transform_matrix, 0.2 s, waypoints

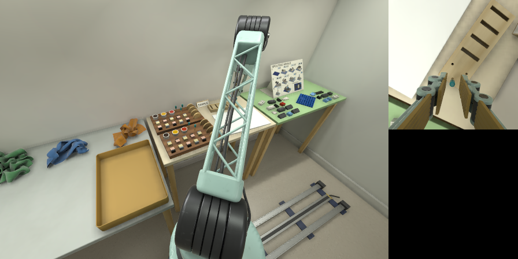R 169 -1019 132, 3 4 -100, 93 -36 1, 27. Base. Camera 14 134 738, 31 -68 -67, -91 -41 0
matrix: 0.362 0.931 0.032 0.169 0.931 -0.364 0.044 -1.019 0.053 0.014 -0.999 0.132; gripper: 0.027
base: 0.000 0.000 0.000

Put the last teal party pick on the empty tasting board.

matrix: 0.375 0.927 0.027 0.166 0.927 -0.375 0.022 -1.033 0.030 0.016 -0.999 0.119
